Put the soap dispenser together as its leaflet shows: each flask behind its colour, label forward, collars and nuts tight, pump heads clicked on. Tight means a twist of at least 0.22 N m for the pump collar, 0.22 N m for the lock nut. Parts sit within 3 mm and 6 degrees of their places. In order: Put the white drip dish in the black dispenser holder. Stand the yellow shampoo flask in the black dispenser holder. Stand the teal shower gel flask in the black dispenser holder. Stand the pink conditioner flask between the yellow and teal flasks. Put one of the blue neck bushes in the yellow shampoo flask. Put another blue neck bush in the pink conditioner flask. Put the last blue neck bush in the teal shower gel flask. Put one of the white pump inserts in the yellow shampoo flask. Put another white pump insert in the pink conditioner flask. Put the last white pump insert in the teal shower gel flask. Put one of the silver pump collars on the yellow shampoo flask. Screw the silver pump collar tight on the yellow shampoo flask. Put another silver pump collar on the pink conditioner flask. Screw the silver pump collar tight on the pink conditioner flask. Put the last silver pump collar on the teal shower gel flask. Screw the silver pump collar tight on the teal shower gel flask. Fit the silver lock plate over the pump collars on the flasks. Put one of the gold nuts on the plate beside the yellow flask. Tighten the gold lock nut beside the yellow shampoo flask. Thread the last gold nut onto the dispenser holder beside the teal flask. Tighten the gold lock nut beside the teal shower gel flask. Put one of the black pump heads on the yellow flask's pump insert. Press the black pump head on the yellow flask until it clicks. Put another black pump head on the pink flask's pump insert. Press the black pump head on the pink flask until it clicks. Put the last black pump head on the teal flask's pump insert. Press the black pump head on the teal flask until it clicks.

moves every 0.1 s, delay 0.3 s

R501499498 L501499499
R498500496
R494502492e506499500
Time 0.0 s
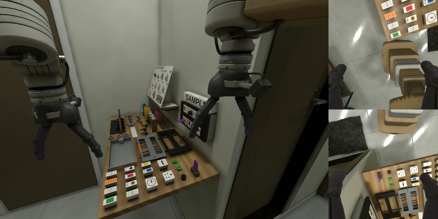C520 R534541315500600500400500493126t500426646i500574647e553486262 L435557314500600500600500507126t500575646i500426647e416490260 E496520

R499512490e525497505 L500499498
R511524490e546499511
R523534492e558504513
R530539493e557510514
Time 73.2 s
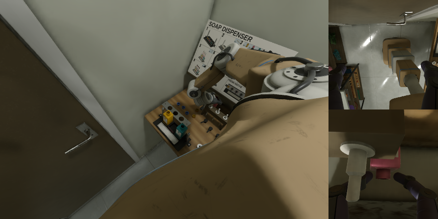C555 R585654379564557551437500578036t500474646i500526647e560564344 L394544266500600500577500564126t500575646i500426647e412476211 E460555

Rt500505500i500495500
Rt500505500i500495500
Rt500505500i500495500
Rt500505500i500495500
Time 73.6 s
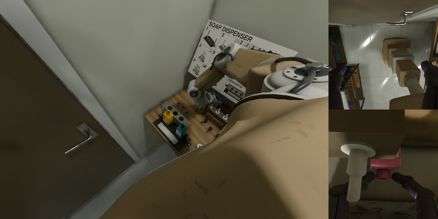C555 R585654378564557551437500578027t500478646i500522647e560564344 L394544266500600500577500564126t500575646i500426647e412476211 E460555

Rt500504498i500493497
Rt500512495i500480492
Rt500519491i500470485
Rt500521490i500469484
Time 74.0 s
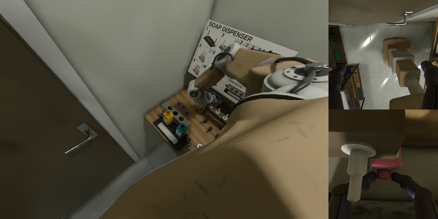C555 R585654378564557551437500578022t500481647i500520647e560564344 L394544266500600500577500564126t500575646i500426647e413476211 E460555

R499497499t500521490
R499495499
R496494502i500469485e503499500
R492495505e502502499
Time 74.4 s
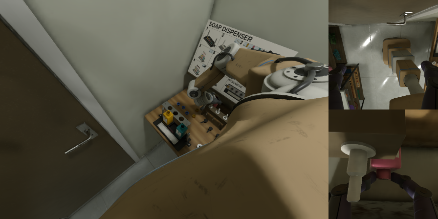C555 R585654378564557551437500578019t500482645i500518646e560564344 L394544266500600500577500564126t500575646i500426647e412476210 E460555

R490496507e495501500
R488497508
R486497509
R486498508
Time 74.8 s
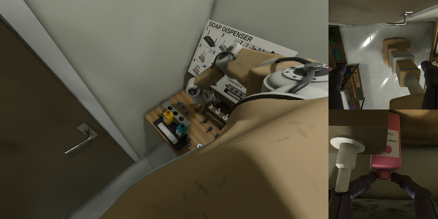C555 R583653380564557551437500578019t500483645i500518646e560564344 L394544266500600500577500564126t500575646i500426647e412476211 E460555

R486498507500499501500
R485498506
R484498505500499500500
R484498504
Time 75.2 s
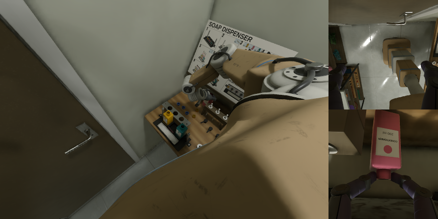C555 R576653385563558552437500578019t500483645i500518646e555564344 L394544266500600500577500564126t500575646i500426647e412476210 E460555

R484498503501499500500
R484497501501499500500
R483497499500499500500
R483498498500499500500
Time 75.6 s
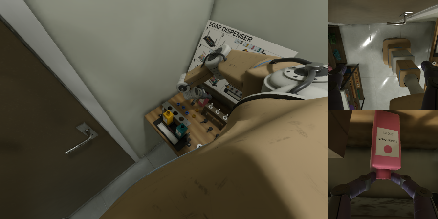C555 R570653388563558552436500577019t500483645i500518646e551565344 L394544266500600500577500564126t500575646i500426647e412476210 E460555

R484498497
R484498495500499500500
R484498493
R484498492500499500500
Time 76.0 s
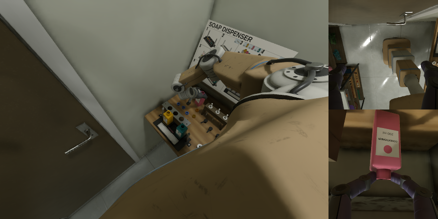C555 R563653388562558553435500576019t500483645i500518646e546566343 L394544266500600500577500564126t500575646i500426647e412476210 E460555

R485498491
R486498490501499500500
R486498490e482502496
R486499489e478499496
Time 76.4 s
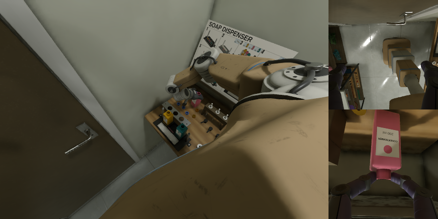C555 R556653386561558554434500575019t500483645i500518646e541567342 L394544266500600500577500564126t500575646i500426647e413476210 E460555

R488499490e480499496
R491499492e485499496
R494500494
R498501497
